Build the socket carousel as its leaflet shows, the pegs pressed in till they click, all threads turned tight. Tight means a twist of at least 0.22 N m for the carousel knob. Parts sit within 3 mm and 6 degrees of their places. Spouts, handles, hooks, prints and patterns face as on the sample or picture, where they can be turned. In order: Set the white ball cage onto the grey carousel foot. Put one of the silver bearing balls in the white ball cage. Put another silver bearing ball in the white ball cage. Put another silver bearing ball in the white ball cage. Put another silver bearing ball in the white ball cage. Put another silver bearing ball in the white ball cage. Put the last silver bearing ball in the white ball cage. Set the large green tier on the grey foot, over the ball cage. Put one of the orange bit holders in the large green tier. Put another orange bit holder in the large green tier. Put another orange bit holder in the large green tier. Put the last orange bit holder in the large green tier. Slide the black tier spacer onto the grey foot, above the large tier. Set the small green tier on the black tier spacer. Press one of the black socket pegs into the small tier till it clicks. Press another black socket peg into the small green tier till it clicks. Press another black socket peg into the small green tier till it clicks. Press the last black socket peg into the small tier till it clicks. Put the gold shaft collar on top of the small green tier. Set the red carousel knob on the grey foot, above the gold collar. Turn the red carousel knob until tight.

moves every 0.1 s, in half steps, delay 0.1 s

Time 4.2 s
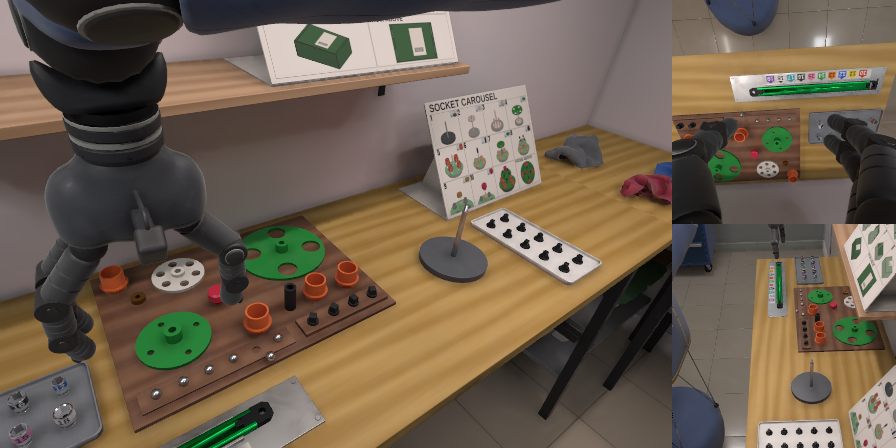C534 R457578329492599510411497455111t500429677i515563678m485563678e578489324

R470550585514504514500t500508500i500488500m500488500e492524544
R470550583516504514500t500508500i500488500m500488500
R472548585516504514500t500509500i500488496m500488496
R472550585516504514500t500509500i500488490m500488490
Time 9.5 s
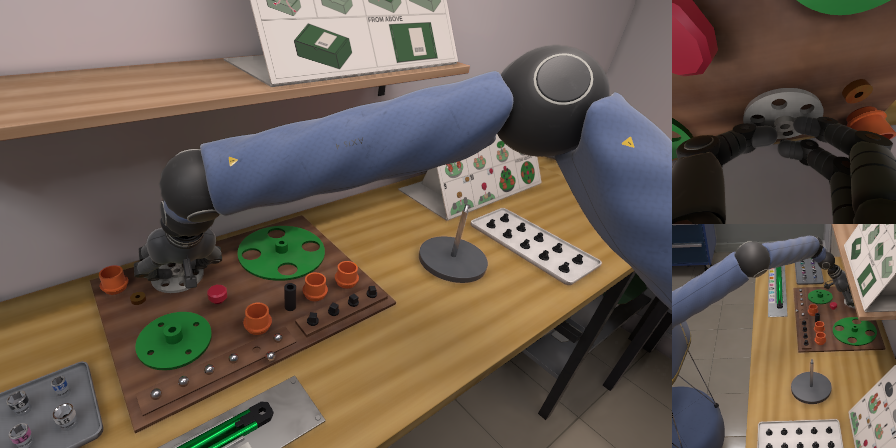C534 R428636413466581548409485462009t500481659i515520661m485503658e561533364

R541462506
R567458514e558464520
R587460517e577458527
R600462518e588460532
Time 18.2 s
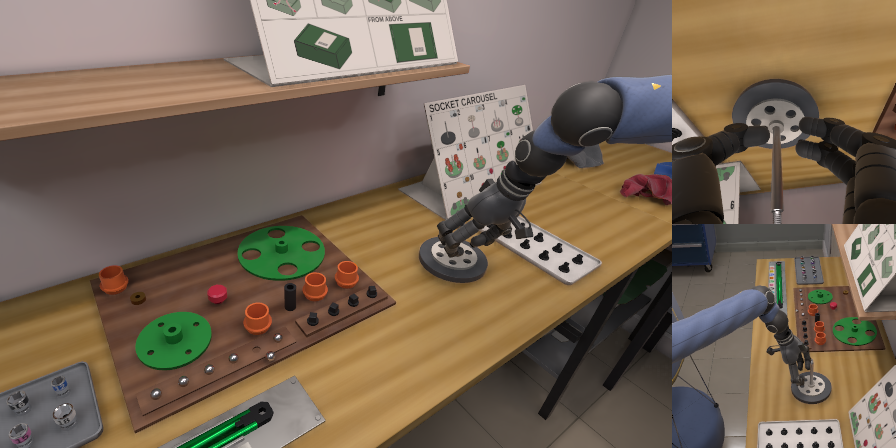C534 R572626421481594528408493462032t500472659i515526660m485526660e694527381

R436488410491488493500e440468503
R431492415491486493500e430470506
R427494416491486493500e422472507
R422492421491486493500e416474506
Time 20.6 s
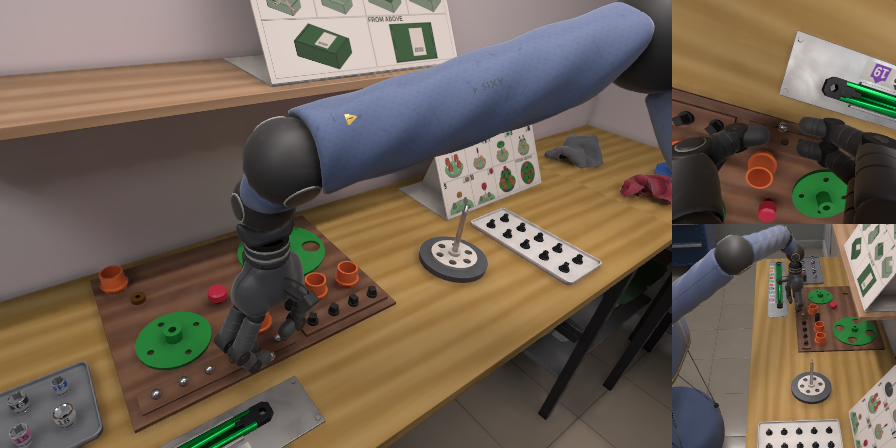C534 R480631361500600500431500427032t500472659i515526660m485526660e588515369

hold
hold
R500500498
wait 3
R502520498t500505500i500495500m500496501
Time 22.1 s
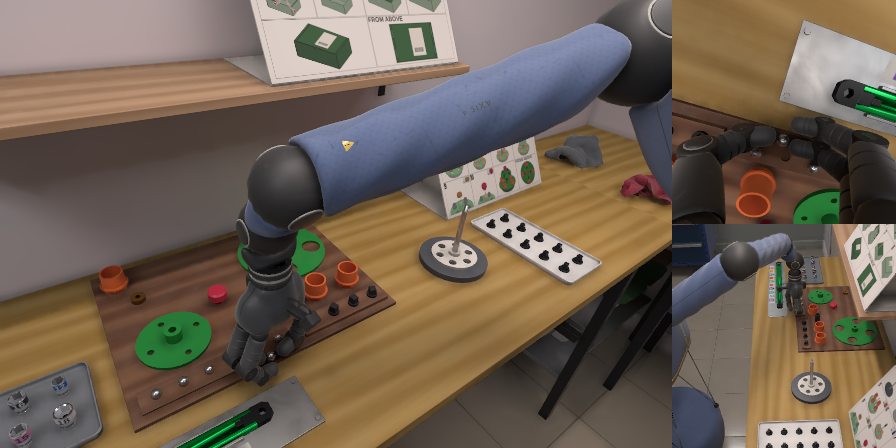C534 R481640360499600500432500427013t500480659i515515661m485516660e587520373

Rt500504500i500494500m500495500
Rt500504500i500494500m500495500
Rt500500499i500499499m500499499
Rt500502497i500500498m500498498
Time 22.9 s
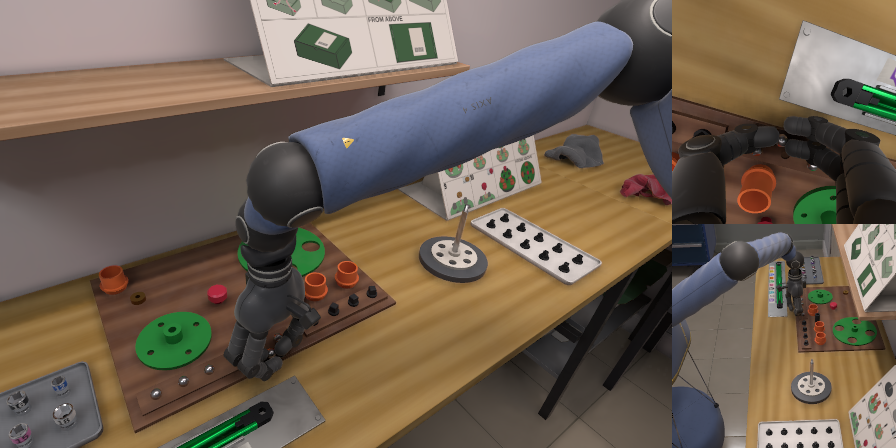C534 R481637361499600500432500427005t500483658i515508659m485512660e589518372

R547450531500508500500e553474506
R570458546500512500500m500496498e574482519
R583472556500516500500e583492526
R585480558500520498500e583498528
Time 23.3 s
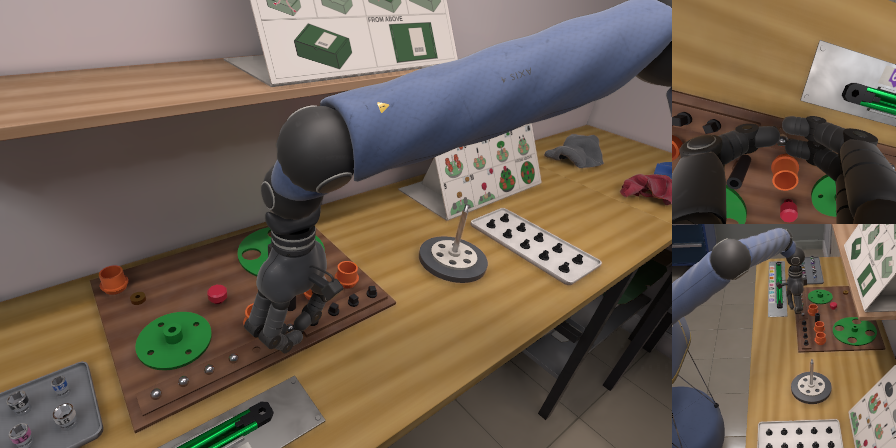C534 R493628369499600500428499431004t500483659i515507659m485513660e604513375

R585488558500524498500e581502528
R586490560500524498500e581502526
R585492558500524498500e580506525
R586492560502526498500e582506522
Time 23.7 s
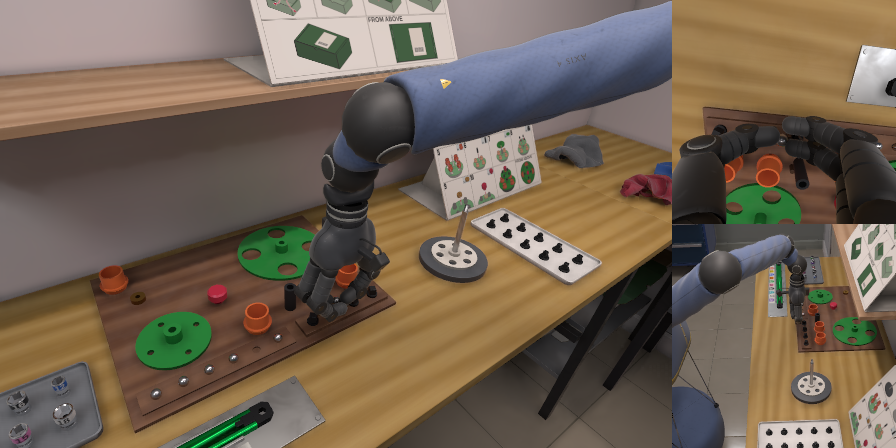C534 R512626382499600500417499444004t500483659i515507659m485513660e623513380

R585492558502526498500e580508519
R587490558502526498500e581508516
R587492558500526498500e579510513
R586492560500526498500e578510511
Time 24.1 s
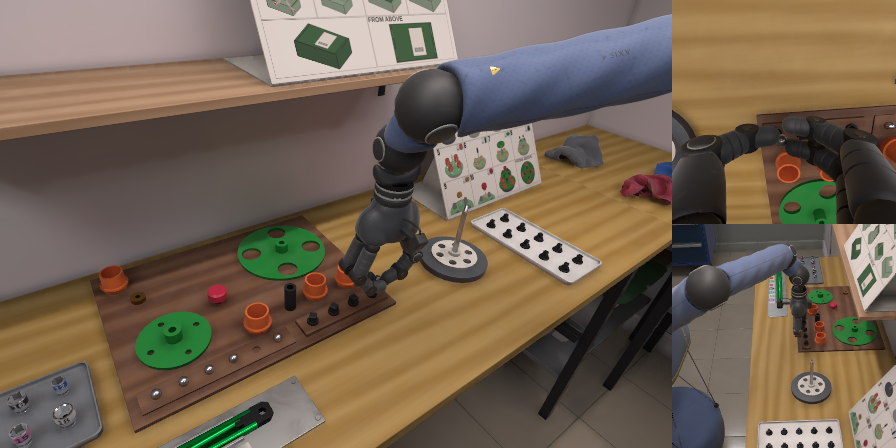C534 R530625395499600500408499461004t500483659i515507659m485513660e641515383

R586492560502524498500e574512507
R585492558502524498500e574514505
R585496558502524500500e572516506
R583502558500522500500e570518506
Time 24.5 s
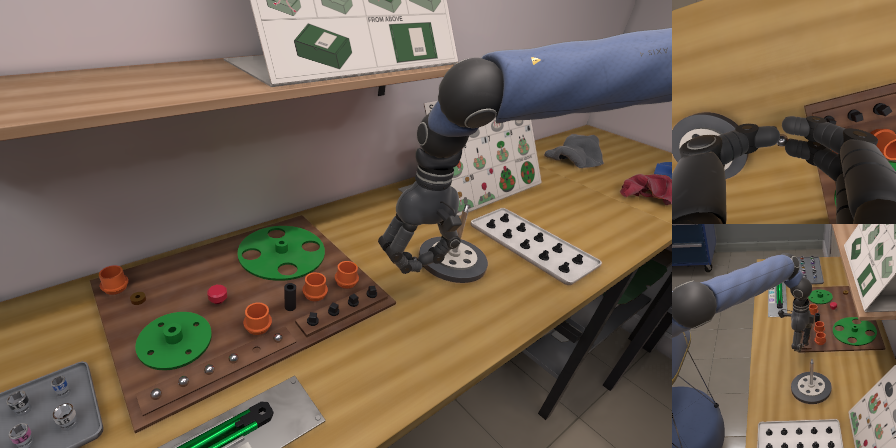C534 R549624408499600500402499479004t500483659i515507659m485513660e658517385

R583512558500518498500e566522506
R581522555502514498500e558528508
R567530545502510498500e548528509
R547532529e532526511
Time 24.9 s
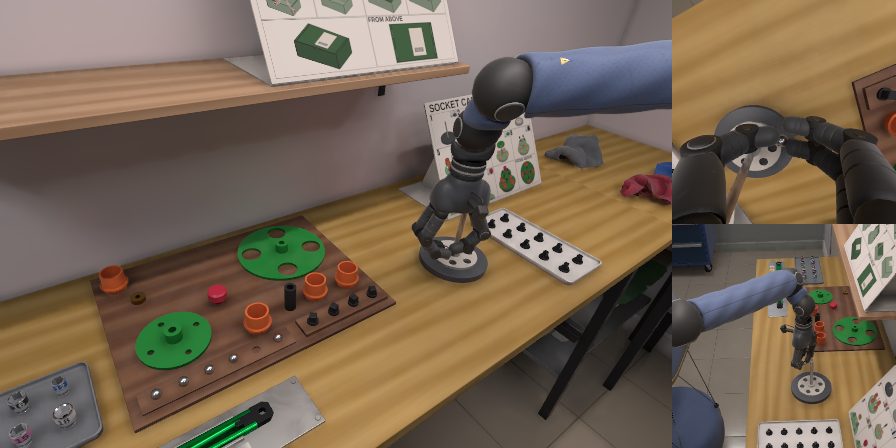C534 R567628420499600500400499491004t500483659i515507659m485513660e671522386

R522522515e516516510
R507506503
hold
hold
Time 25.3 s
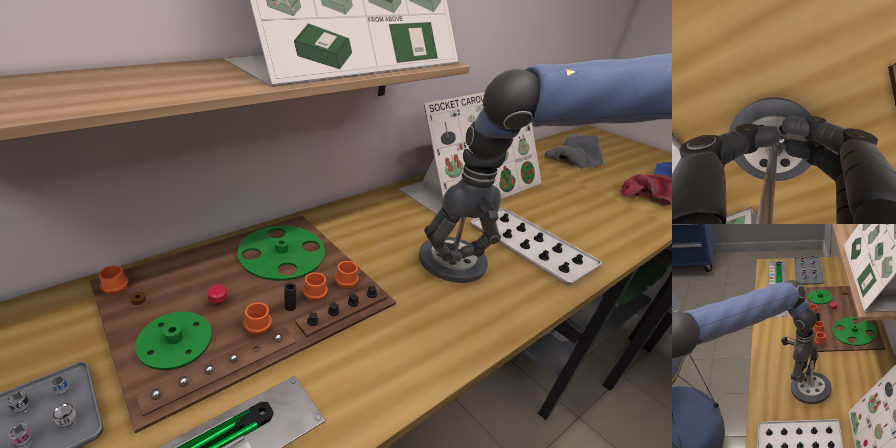C534 R571632424500600500400500492004t500483659i515507659m485513660e673524387

R498510498
R496524499
R495526497
R497518496
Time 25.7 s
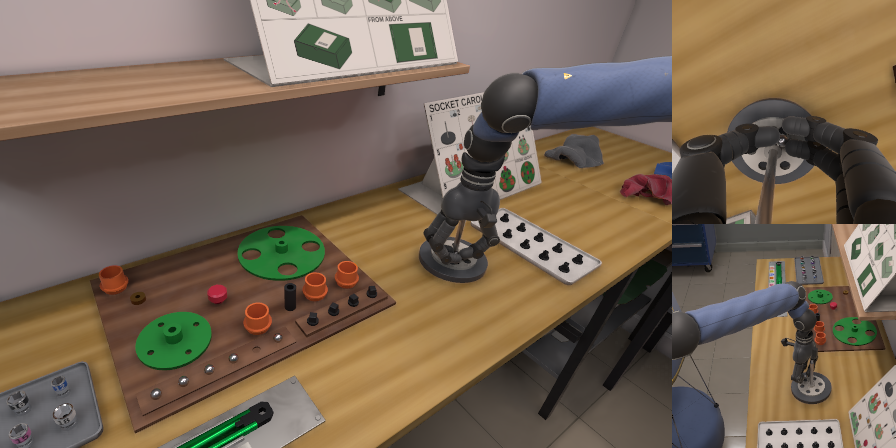C534 R571635424500600500400500492004t500483659i515507659m485513660e672526388

R499506496
hold
hold
hold
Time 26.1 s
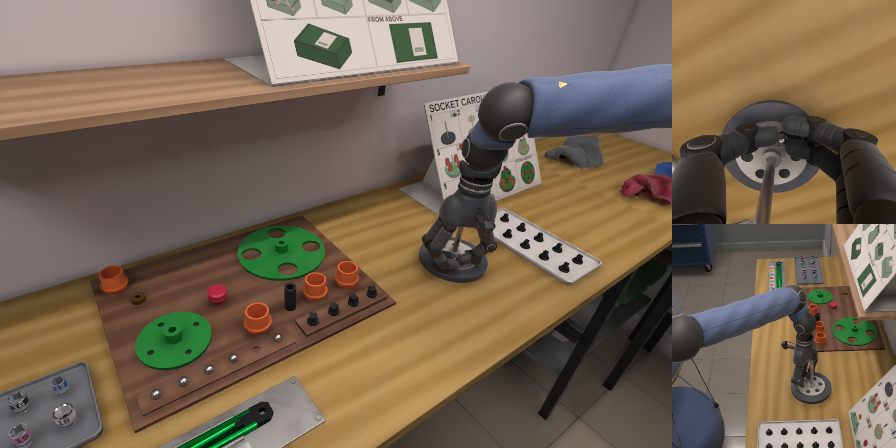C534 R571637423500600500400500492004t500483659i515507659m485513660e672527389

hold
Rt500503499m500497499
R500496498t500501500m500499500
R500494498t500499500i500501500m500501500
R500492498t500497500i500503500m500502500
R498488498t500496500i500504500m500504500
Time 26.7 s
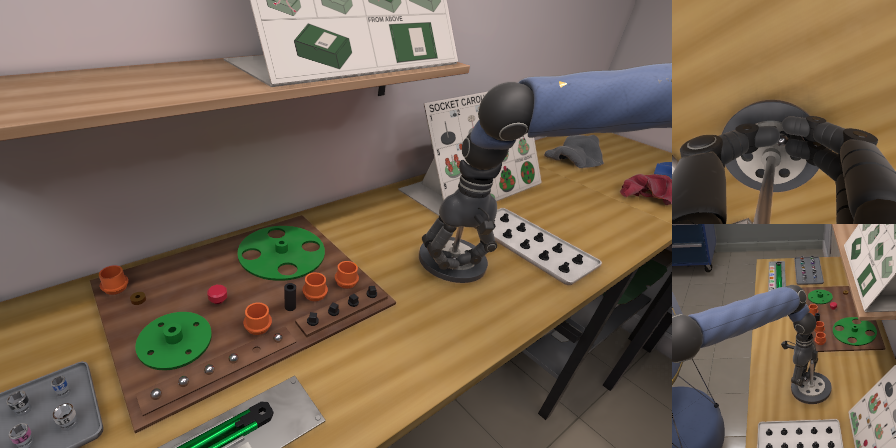C534 R571637423500600500400500492005t500483659i515507659m485513661e672527388

R495480497t500494500i500509501m500506500
R482468487t500492500i500514501m500510500
R462458473502498500500t500495499e472476490
R437462459502488500500i500508501e450472489
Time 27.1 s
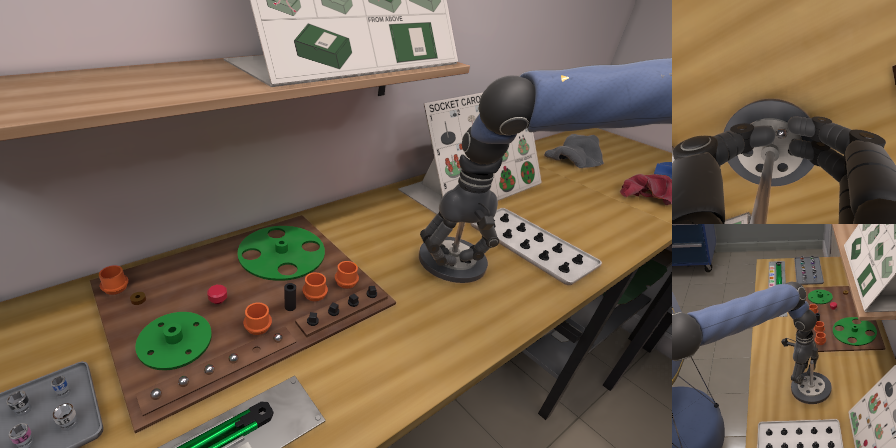C534 R568632422500600500400500492022t500475659i515518659m485521660e669523387

R420470449500478500500i500504501e434476494
R409480443498472500500e425480497
R407484443500468500500e423482497
R409490443500466500500e423486497
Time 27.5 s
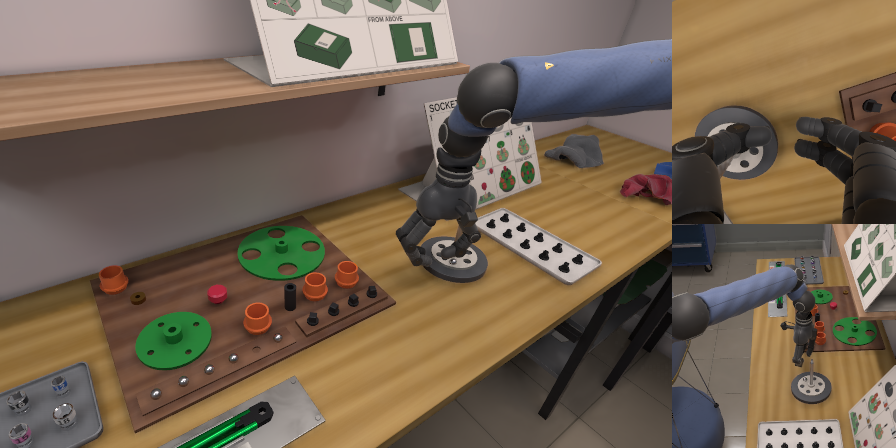C534 R551627412500600500403500476028t500474658i515524660m485524661e654517385

R408490441498464502500e422488493
R409490443498462502500e422488491
R409488443500462502500e419488488
R408488441500462502500e417488486
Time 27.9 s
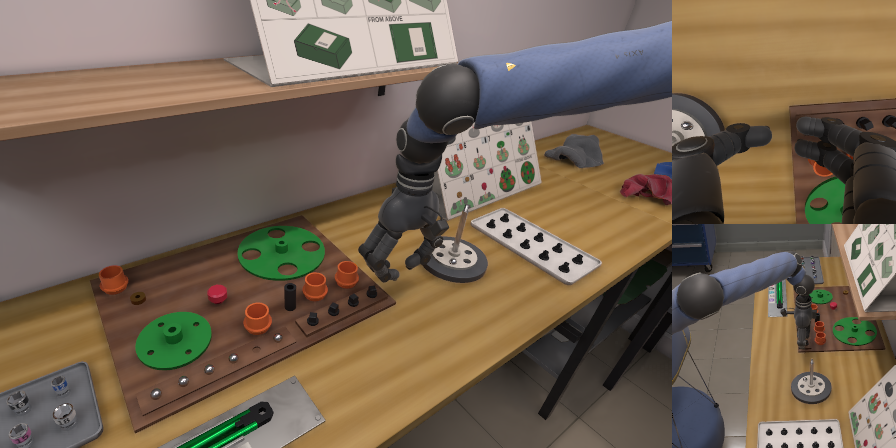C534 R532625400500600500413500450028t500474658i515524660m485524661e636514382

R408490441500462500500e416490482
R409490443500462500500e416492480
R409492443500464502500e418494476
R409496443498464502500e418496476
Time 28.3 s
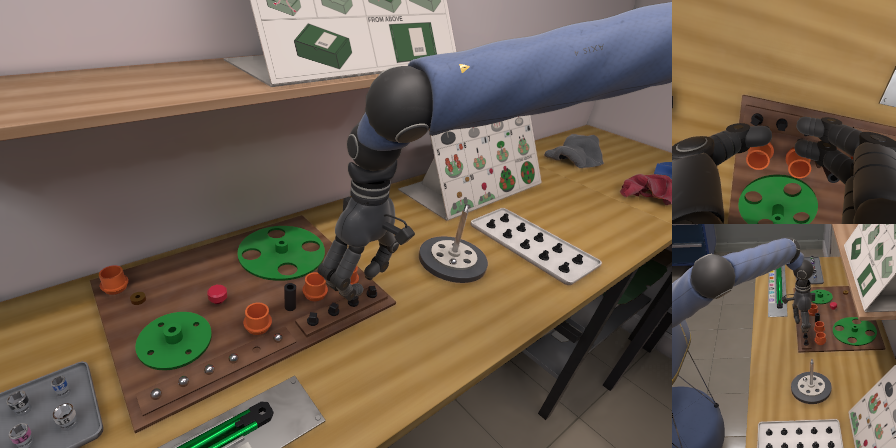C534 R512623388500600500430500428028t500474658i515524660m485524661e617511377

R409502443498466502500e413502474
R409512443500470502500
R413524444500476502500
R431532456500486502500
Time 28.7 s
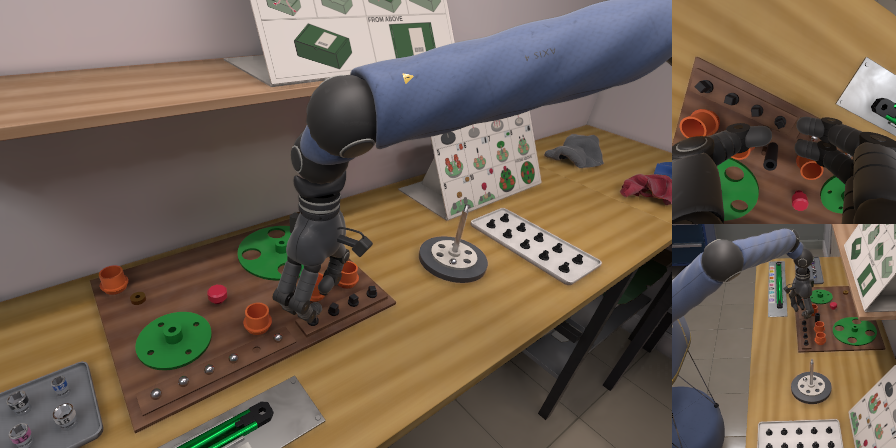C534 R492625376500600500449500414028t500474658i515524660m485524661e599512371

R451536469
R475522481
hold
hold
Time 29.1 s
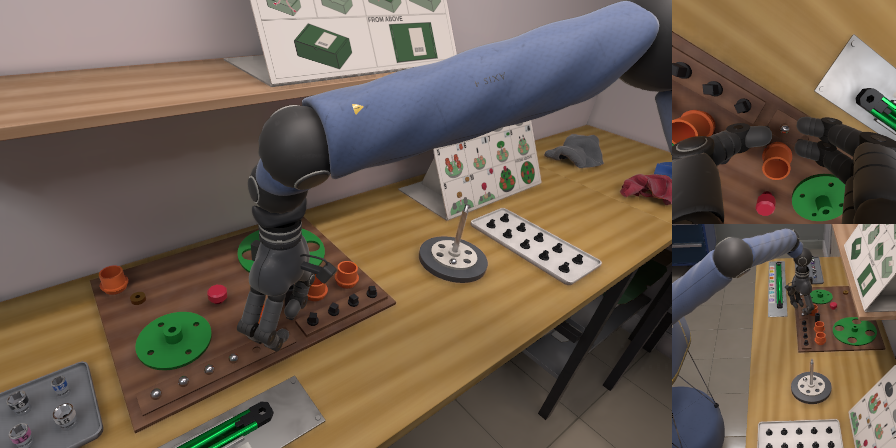C534 R483631371500600500453500412028t500474658i515524660m485524661e592515371

hold
R500522498t500505501i500496500m500495500e491510505
R500542498t500506501i500495500
R500542498t500506500i500495500m500494500
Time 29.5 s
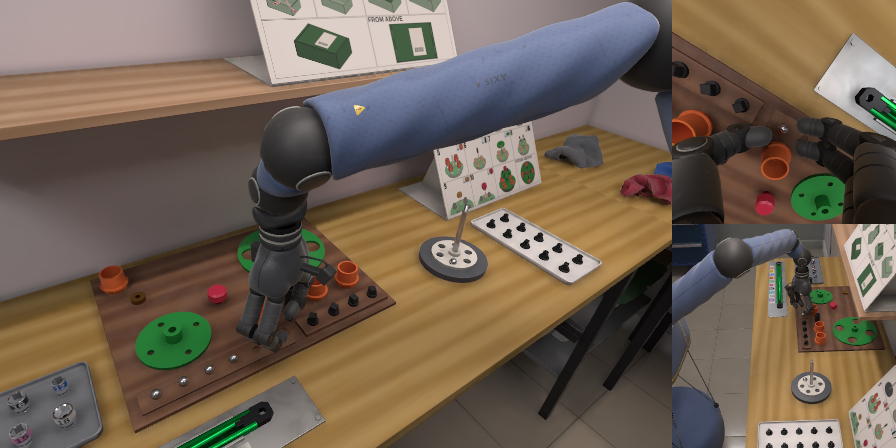C534 R484634371499600500453500412024t500476659i515522660m485522661e591517372

R500526498500500500500i500495500m500494500
R500512498t500503500i500495500m500494500
Ri500495500m500494500
R500500498t500503500i500495500m500494500
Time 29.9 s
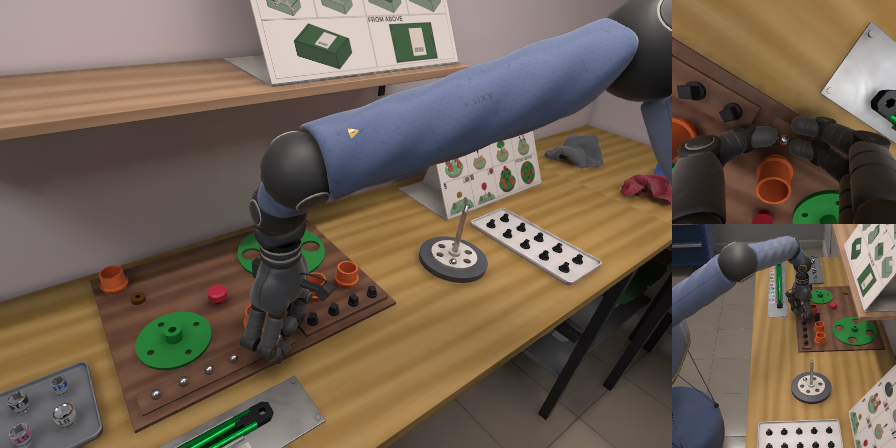C534 R484640371499600500453499412012t500481659i515516660m485515661e590519374

Rt500504500i500495500m500500499
Rt500504500i500495500
Rt500504500i500495500m500501499
Rt500500499i500500499m500498499
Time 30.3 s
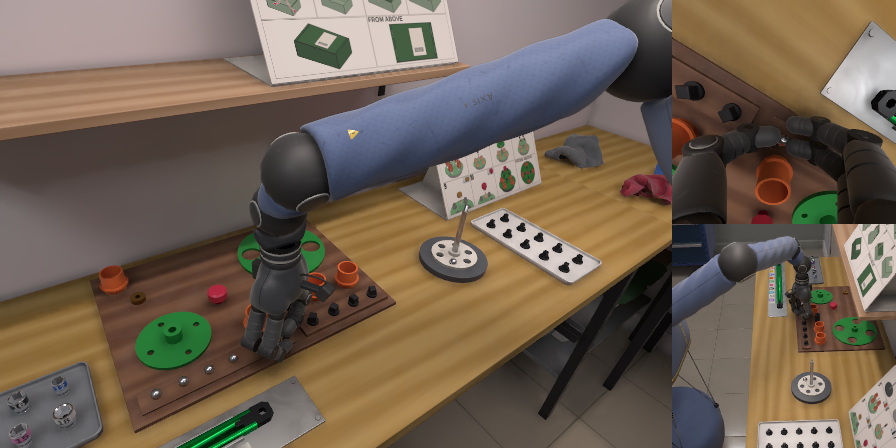C534 R484640371499600500453499412006t500485659i515511660m485515660e591519374

Rt500501498i500500499m500496499
Ri500500499m500495499
R499490496t500502498i500498499
R502480500
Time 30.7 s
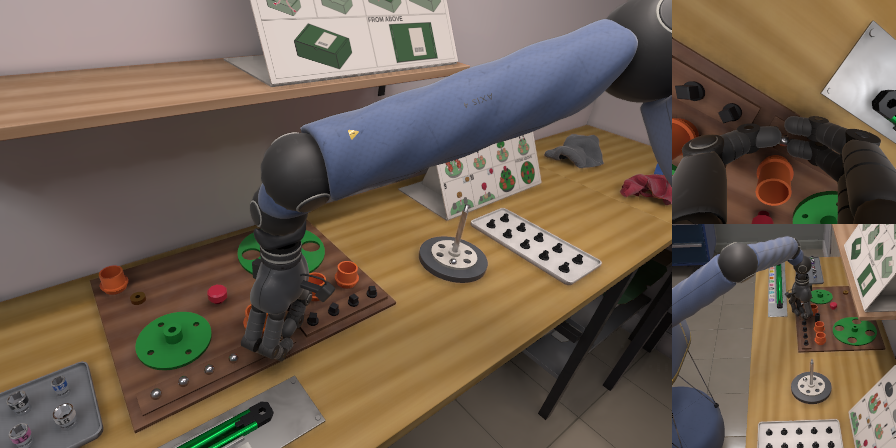C534 R484640371499600500453499412005t500485659i515510659m485515660e591519374

R515464508t500503498
R533450515
R556438526e560466497
R576438535e577464499
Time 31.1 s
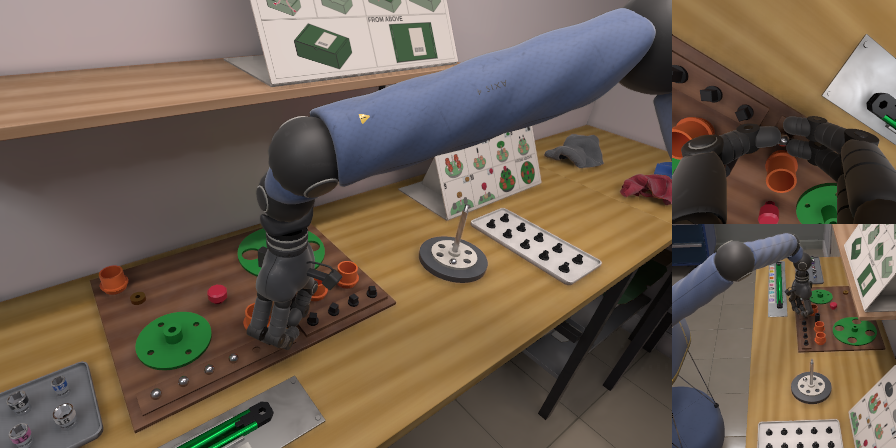C534 R488632373499600500453499412004t500485659i515508659m485514660e599513373

R589446539e586470506
R593462541e589480511
R595476541500502498500e589488513
R599484542e591492515
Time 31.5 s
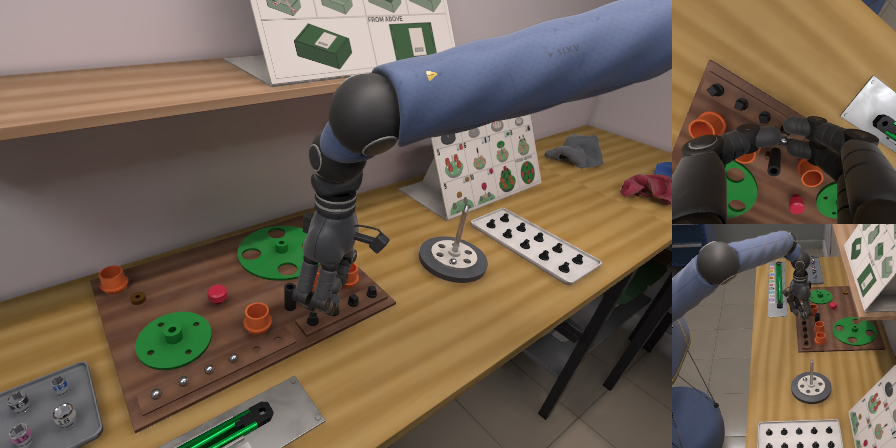C534 R508622382499600500453499412004t500485659i515508659m485514660e620508375

R601492540500502498500e591498515
R603496541e593500513
R603500539500502498500e591504511
R603500539e590506509
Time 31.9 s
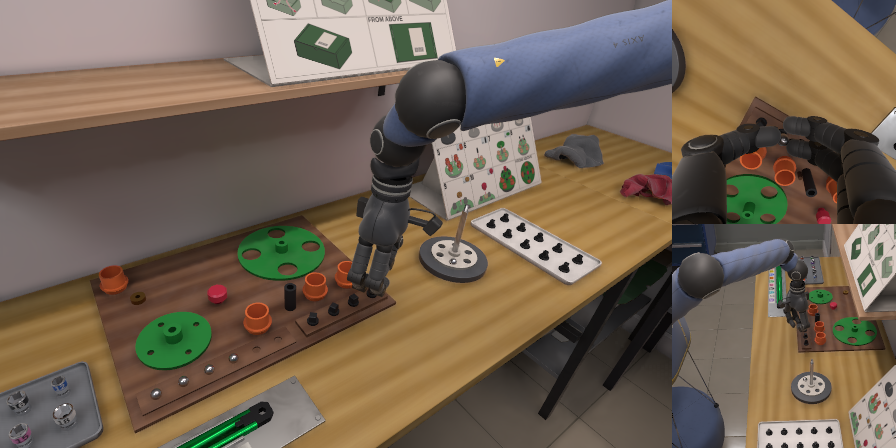C534 R529621391499600500452499412004t500485659i515508659m485514660e640508377

R601500540502502498500e588508505
R599500540e585510502
R599502542500502498500e587512499
R599502544e585514500
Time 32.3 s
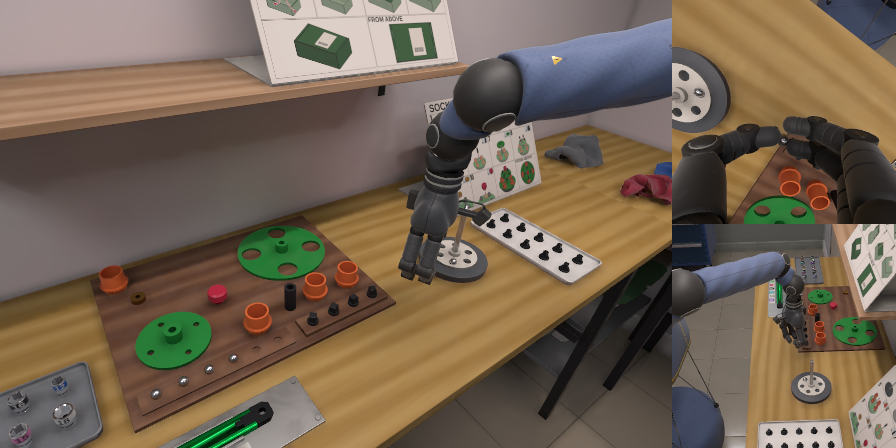C534 R551622400499600500451499413004t500485659i515508659m485514660e660509377

R596508548e577518501
R589512556502502498500e569520502
R578522565e555526506
R567528571e540528512
